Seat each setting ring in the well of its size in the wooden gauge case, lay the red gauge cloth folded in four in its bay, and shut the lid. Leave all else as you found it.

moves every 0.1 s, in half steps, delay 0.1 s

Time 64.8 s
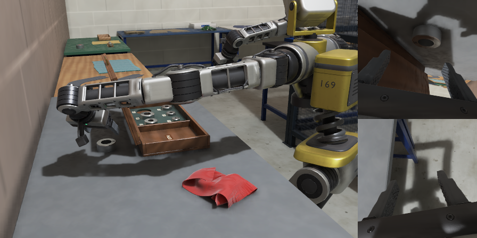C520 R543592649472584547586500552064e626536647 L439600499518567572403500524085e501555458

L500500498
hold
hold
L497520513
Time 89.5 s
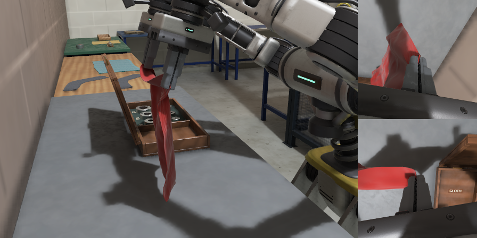C520 R477545469470595492451492587002e518515537 L492544414471595491414470459002e557519373

hold
hold
hold
hold
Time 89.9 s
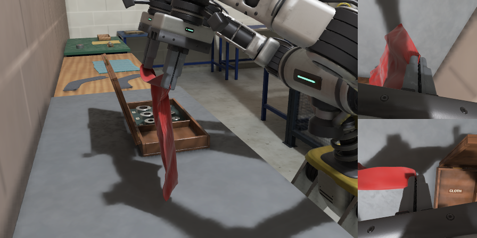C520 R477545469470595492451492587002e518515537 L492544414471595491414470459002e557519373

hold
hold
hold
hold
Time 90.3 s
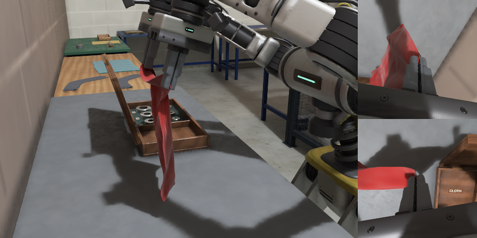C520 R477545469470595492451492587002e518515537 L492544414471595491414470459002e557519373

hold
hold
hold
hold
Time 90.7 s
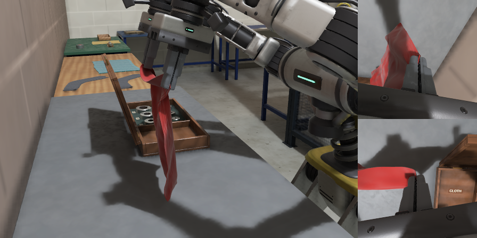C520 R477545469470595492451492587002e518515537 L492544414471595491414470459002e557519373

hold
hold
hold
hold
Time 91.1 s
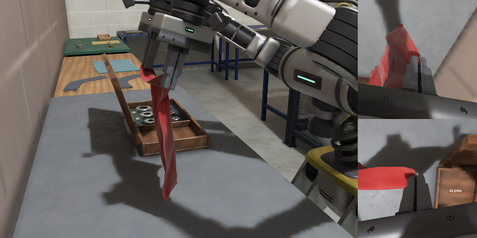C520 R477545469470595492451492587002e518515537 L492544414471595491414470459002e557519373

hold
hold
hold
hold
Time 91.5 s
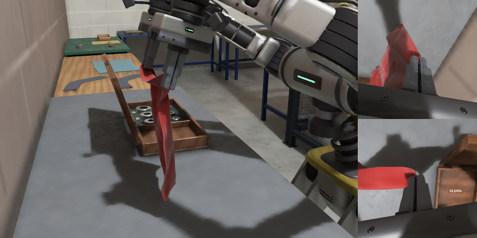C520 R477545469470595492451492587002e518515537 L492544414471595491414470459002e557519373

hold
hold
R504520501499500496500 L504520499504490499500
R509544504501500494500 L510544498507482496500
R514562509502500491500 L518562500509476494500
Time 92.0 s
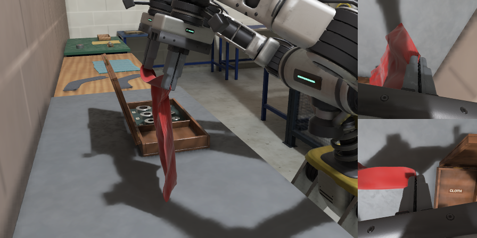C520 R478546469471595492450492587002e518516537 L493546414471595491415470456002e557520372

R525570513502500489500e493522522 L530570504510474492500
R545568517503502487500e498520527 L547570510510480488500
R564562521505500485500e500520529 L565562516507488486500
R579558523504500483500e503518532 L578556520505496485500
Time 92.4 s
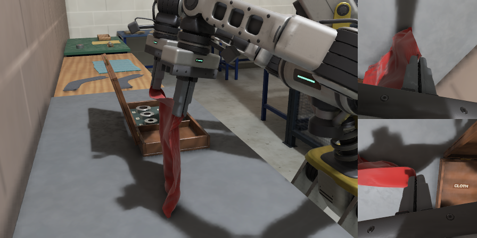C520 R484561471478597494450494587002e517521542 L500561415479598494422479440002e558526367

R586554526504500483500 L585554522504500483500
R588552526504500483500 L587552524504500483500
R588552526504500483500 L587552524504500483500
R586548526505500485500 L587548524505500485500e515512482
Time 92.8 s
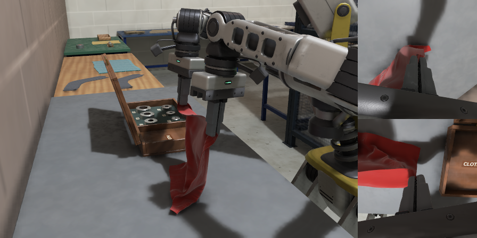C520 R502573477491600497450498586002e517525550 L518573419490599497422490438002e562531361

R585544524503500487500 L587544524505500487500
R585536524502500491500 L585536524
R579526523e510498516 L579528522501500496500
R562518519e511490512 L563518517
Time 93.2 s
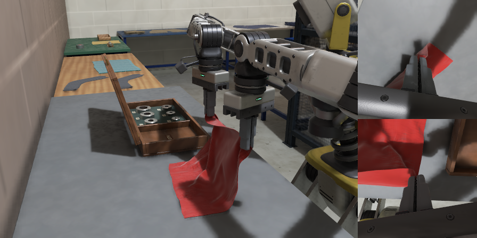C520 R521583482499600500449500586002e518529554 L537583424499600499421499438002e564534358

R541510511e505496505 L544510513
R522504505 L520504506
hold
R500500500 L500500500
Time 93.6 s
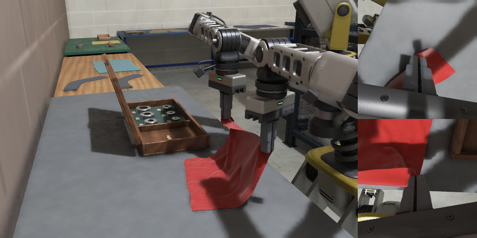C520 R531586485500600500449500586002e520528556 L547586427500600499421499438002e565534357

hold
hold
hold
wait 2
R510508500500510500500 L490508500500508500500
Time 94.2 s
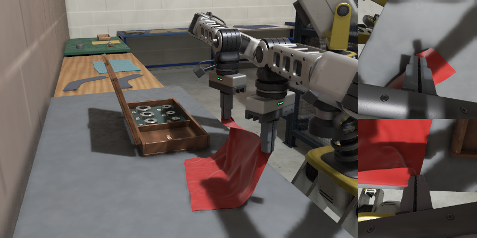C520 R531586485500600500449500586002e520528556 L547586427500600500421500438002e565534357

R523518501500520500500 L479518498500518500500
R527528502500526500500 L470528496500526500500
R519534502500526498500 L462534496500526500500
R484538500500518498500 L448538495501518496500
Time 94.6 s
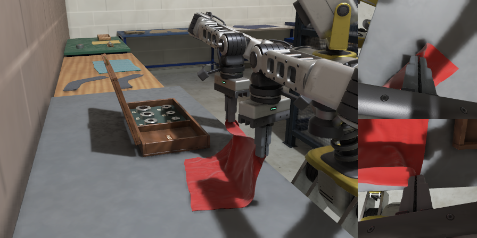C520 R535589485500600500461500592002e519528555 L543589427500600499414500448002e564537358

R444538496 L435538494501508494500
R423536495 L425536492502502489500e472518521
R419530495 L421530493501500485500
R421530495 L423530493501498485500
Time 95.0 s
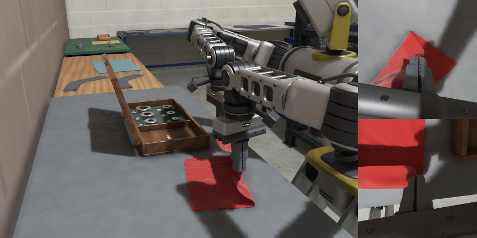C520 R526598485501600500468500595002e517533556 L530598425506600500411505456002e558542361

R425534496e493518495 L425534492501498485500
R431538495e492516490 L426536492502500483500
R438540495e489520488 L435538494500500484500
R460542497e492518490 L458540497500500490500
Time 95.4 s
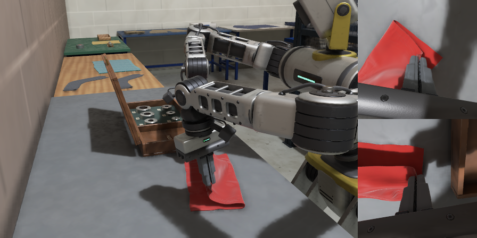C520 R509605484501600500468500595002e515538555 L513605424519598501412517455002e550547369

R485540499e494516491 L484540500501500496500
R502538500 L502538500
R510536500 L508536500500500500500
R508524500 L508524500
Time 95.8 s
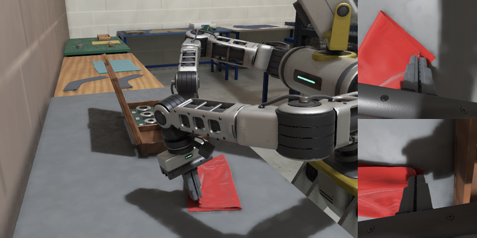C520 R504614483500600500468500595002e514542553 L507614423524597502413522455002e546552373

hold
hold
hold
R500500500500500500528 L496500501500500500524
R500498500 L490498500
